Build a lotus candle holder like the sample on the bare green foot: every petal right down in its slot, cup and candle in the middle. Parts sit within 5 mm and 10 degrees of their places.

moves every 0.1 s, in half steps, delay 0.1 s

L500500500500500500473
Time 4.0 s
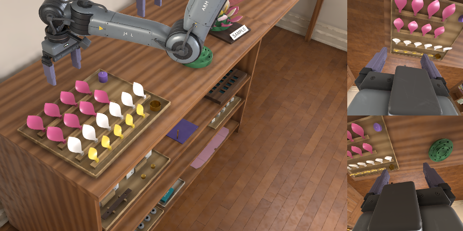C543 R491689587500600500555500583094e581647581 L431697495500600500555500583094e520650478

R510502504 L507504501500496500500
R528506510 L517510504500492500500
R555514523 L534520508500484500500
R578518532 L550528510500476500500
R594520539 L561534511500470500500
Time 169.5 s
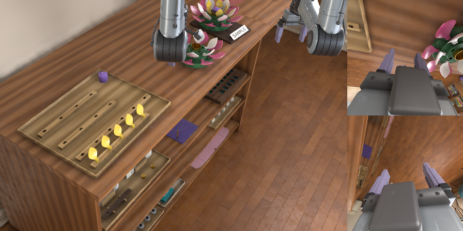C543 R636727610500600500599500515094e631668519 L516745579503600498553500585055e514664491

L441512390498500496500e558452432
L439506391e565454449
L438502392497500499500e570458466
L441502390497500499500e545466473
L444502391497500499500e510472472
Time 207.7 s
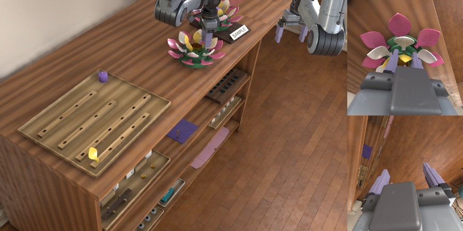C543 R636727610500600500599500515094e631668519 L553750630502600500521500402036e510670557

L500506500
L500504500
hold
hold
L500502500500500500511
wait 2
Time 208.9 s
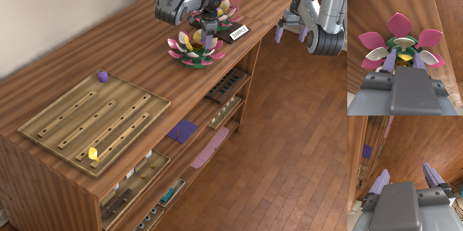C543 R636727610500600500599500515094e631668519 L553750631501600500521500402047e510670557

L492456486500494500500
L478442464500486500500
L460448436499474503500
L445466415499464503500
L435482401499458503500
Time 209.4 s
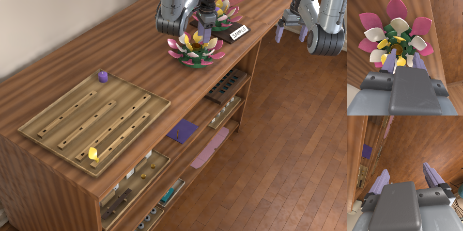C543 R636727610500600500599500515094e631668519 L545738618501600500539500408047e511674538

L433492396499456503500
L433498396499456503500
L434502398496456502500
L435510397496458502500
L436518399499458503500
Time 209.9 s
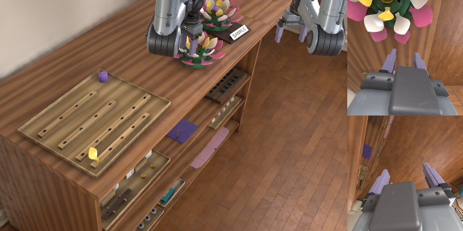C543 R636727610500600500599500515094e631668519 L527738590500600499573499431047e504670506

L434522400499458503500
L437524401498458501500
L439524400498458501500
L437524401498458501500
L435518401498458501500e501442424
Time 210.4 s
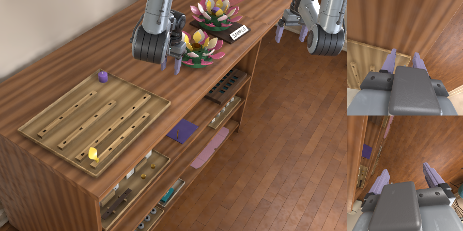C543 R636727610500600500599500515094e631668519 L510744562499600497594500466047e497656481

L438510398498458501500e518440428
L436504399498458501500e541442433
L436502399498458501500
L436502399498458501500
L436502399496458502500
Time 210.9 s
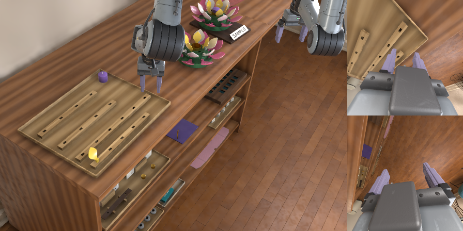C543 R636727610500600500599500515094e631668519 L492745533501600496600500506047e508641465

L436500399496456502500
L436500399497456499500
L436502399497458499500e537490495
L434502400498458501500e556512514
L437504401498458501500e552528526
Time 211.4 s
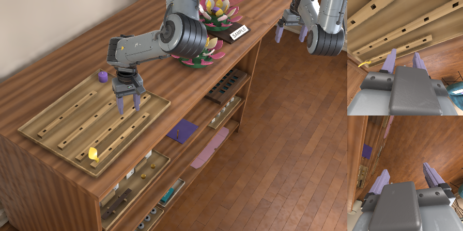C543 R636727609500600500599500515094e631668519 L474746505503600494589500546047e520637462

L441504399497458499500e520526522
L438504398497458499500e483512507
L436504399497458499500e462504498
L441504410497460499500
L449506424499466498500
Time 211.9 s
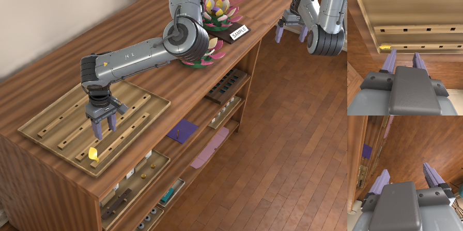C543 R636727609500600500599500515094e631668519 L458747478507600495564500577047e516641465

L463510442500476500500
L476512464498486501500
L490510482498492501500
L495504493
hold
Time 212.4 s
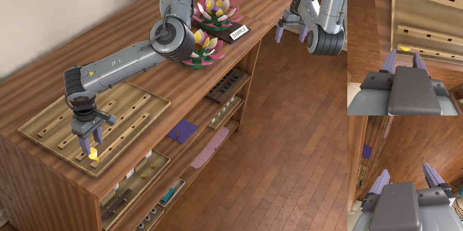C543 R636727610500600500599500515094e631668519 L452749468508600495553500585047e511641465

hold
hold
L500514500
L500528500498498501500
L499540503
L501544502
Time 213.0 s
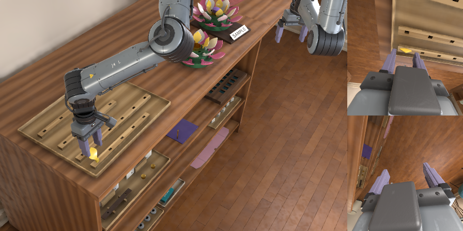C543 R636727610500600500599500515094e631668519 L452753469507600495552501585047e509644467

L500534500501500502500
L500520500
L500510500
L498502501
hold
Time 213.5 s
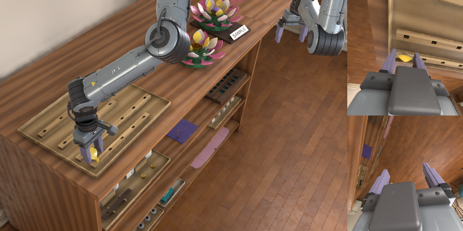C543 R636727610500600500599500515094e631668519 L452760469507600495552501585047e508646468

hold
L500500500500500500480
hold
hold
hold
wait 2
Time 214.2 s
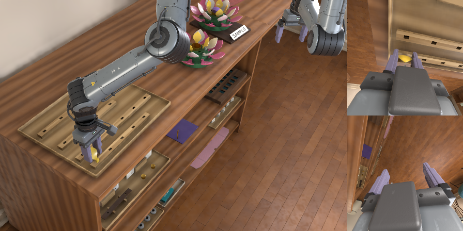C543 R636727610500600500599500515094e631668519 L452760469507600495552501585036e508646468

L500498500
L500482500
L503462503500502500500
L515438520500514500500
L528426542502530499500e552480485
L543434567502548499500e566488496
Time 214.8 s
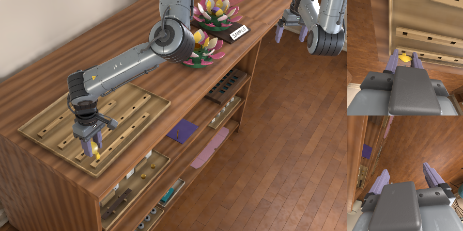C543 R636727609500600500599500515094e631668519 L454749472506600494558502581036e515641465

L555448585503560501500e561484496
L561462596503566501500e551480492
L562472598503570501500e539482495
L564478601504570500500
L565480603504570498500
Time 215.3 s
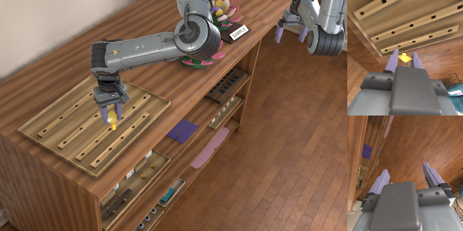C543 R636727610500600500599500515094e631668519 L469737496501600494594501534036e528636464

L566484600504570498500
L564488601504570500500
L566490600504570500500
L566490602504572498500
L565492603504572498500
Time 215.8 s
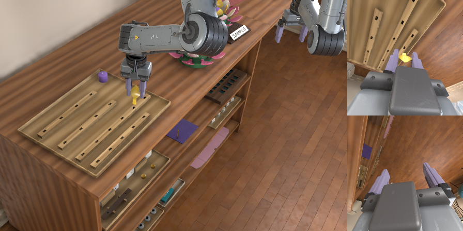C543 R636727610500600500599500515094e631668519 L487734524499600497595501468036e527636463

L565494603504570498500
L566496602501570497500
L568496602501572497500
L568496602503572497500
L567498600502570495500
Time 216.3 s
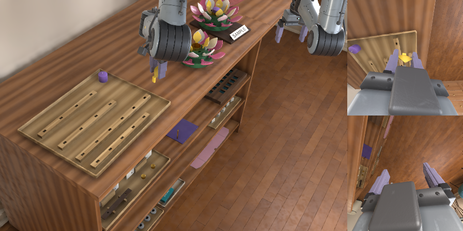C543 R636727610500600500599500515094e631668519 L505732553499600500553500415036e503649472

L568500602500570496500
L569500603500570496500
L566500600500572496500
L567500600500572496500
L567502600499570498500
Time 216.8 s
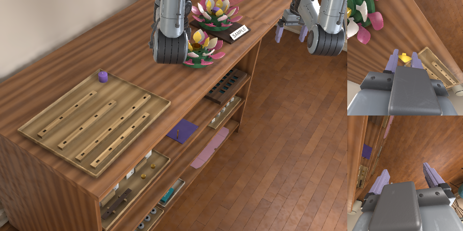C543 R636727610500600500599500515094e631668519 L523732581503600500486500401036e514668500

L566504600499570498500
L566510600498570496500
L564516597498568496500
L557524585499560498500
L547532571499550498500
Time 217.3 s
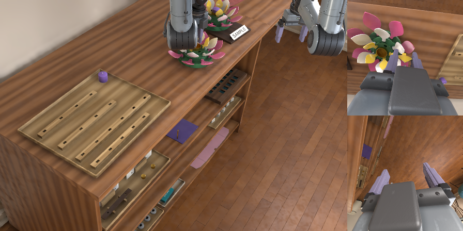C543 R636727610500600500599500515094e631668519 L541735608504600496428500431036e518674534

L533540549499536498500
L519544529499520498500
L506538510501508497500
L501528502
L499516498
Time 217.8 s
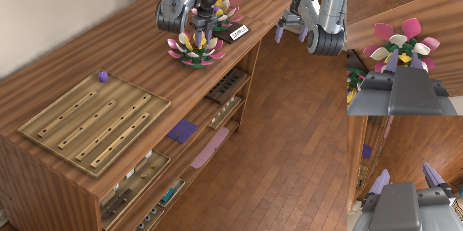C543 R636727610500600500599500515094e631668519 L548745618503600494413500450036e509673549

hold
L500500500500500500500
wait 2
L500502500
L499506503
L499508503
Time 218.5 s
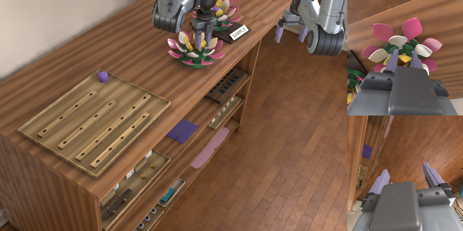C543 R636727610500600500599500515094e631668519 L548747618504600494413500450036e508672549

L501508502501500502500
L500508500503500503500
L499510498506500504500
L499512498506500504500
L500510500505500502500
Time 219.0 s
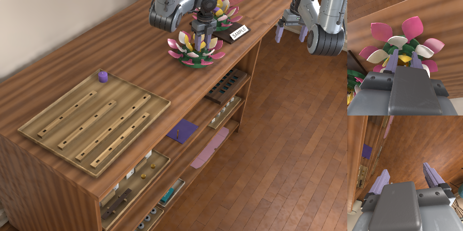C543 R636727610500600500599500515094e631668519 L547749618501600497413500450036e504672550

L500510500
L500508500
hold
hold
L500502500500500500511
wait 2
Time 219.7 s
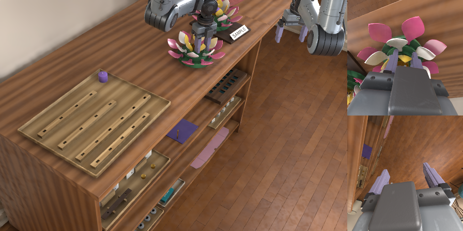C543 R636727610500600500599500515094e631668519 L547751618500600499413500450036e503672550

hold
hold
hold
L500488500
L500470500
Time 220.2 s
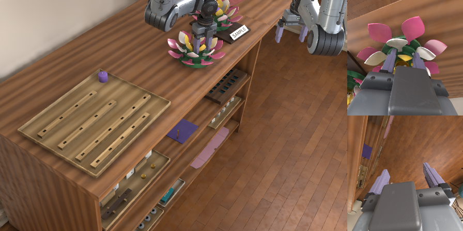C543 R636727610500600500599500515094e631668519 L547750618500600499413500450047e503672550

L495450498500492500500
L482430492500478500500
L456440482500454500500
L427470470498426501500
L409496464498410501500
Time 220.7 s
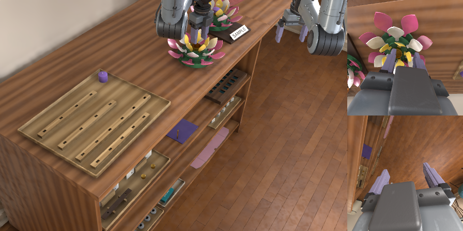C543 R636727610500600500599500515094e631668519 L538737615501600499436500423047e512674535

L407510463499408503500
L407516465499408503500
L408520467500408500500
L409526464501408502500
L409530464501408502500
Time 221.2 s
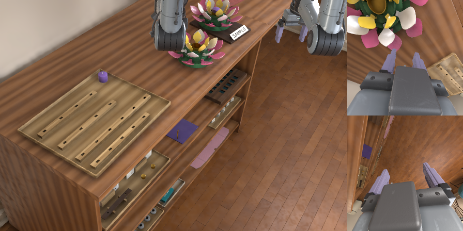C543 R636727610500600500599500515094e631668519 L513741605501600500519499402047e509673519

L410530466501410502500
L413530467501412502500
L413530467500410500500
L412530465500410500500
L410526466499410503500
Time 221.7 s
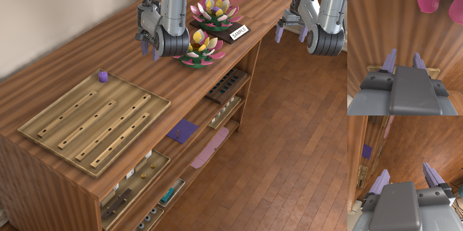C543 R636727610500600500599500515094e631668519 L488750595501600501587499452047e513672512

L408522467499410503500
L410518466500408500500
L410510466500408500500
L410506466498408501500
L408504467499408503500
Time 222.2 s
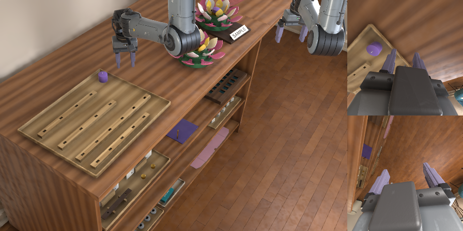C543 R636727610500600500599500515094e631668519 L463754585501600500593499537047e519673519

L416504470499414503500
L428508474498426501500
L447512483500446500500
L466516490500468500500
L485514495500486500500
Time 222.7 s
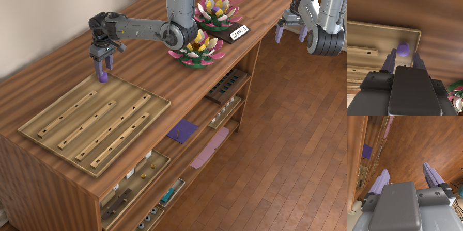C543 R636727610500600500599500515094e631668519 L446757578501600500555499584047e517674529

hold
L501502502
L501500502499500503500
hold
L500500500500500500500
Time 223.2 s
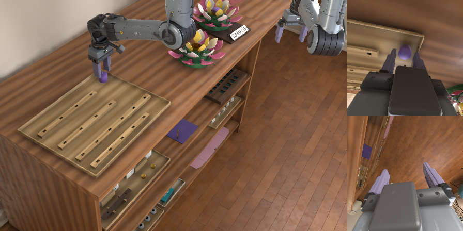C543 R636727610500600500599500515094e631668519 L445758578500600500553500585047e516674529

L500504500
L500508500
L500510500
L500510500
L500510500
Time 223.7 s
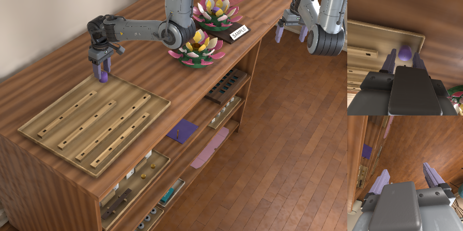C543 R636727610500600500599500515094e631668519 L445760578500600500553500585047e516674530

L500510500
L501510502
hold
hold
hold
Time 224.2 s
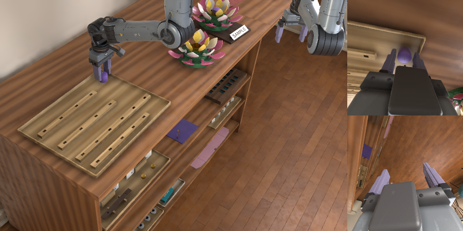C543 R636727610500600500599500515094e631668519 L445762578500600500553500585047e515674530

L499500498500500500480
hold
hold
hold
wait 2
L500494500
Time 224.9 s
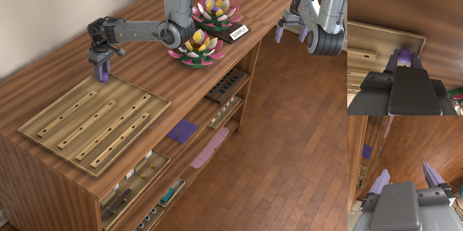C543 R636727610500600500599500515094e631668519 L445762578500600500553500585036e515674530

L500478500
L506456504
L522430512
L543416521
L569424536500500500500
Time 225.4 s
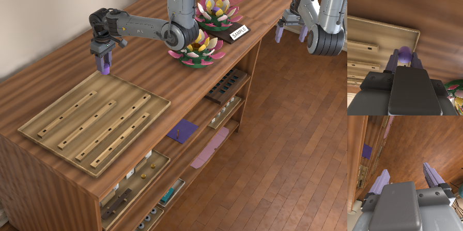C543 R636727610500600500599500515094e631668519 L450747580499600500553500585036e520673525

L591440547501500502500
L602456553
L607468553502500499500
L608476557503500501500
L611484558
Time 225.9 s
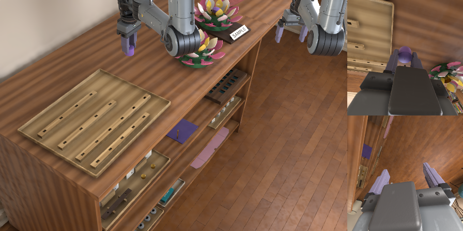C543 R636727610500600500599500515094e631668519 L477735595497600501553500585036e517672513

L612488555
L613492557502500499500
L611494558503500501500
L611496558
L611500558501500502500
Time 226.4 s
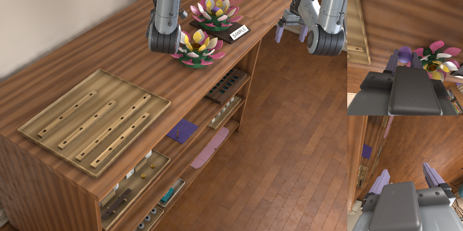C543 R636727609500600500599500515094e631668519 L508733610496600502553500585036e504673520

L611500558
L610502556501500502500
L607506555
L594512550503500501500
L574522538
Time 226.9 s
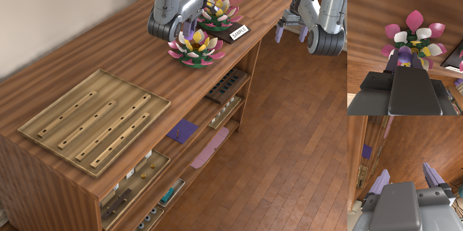C543 R636727610500600500599500515094e631668519 L537735626494600503553501585036e508674541

L540540518
L511550506
L499542498
L499526498
hold
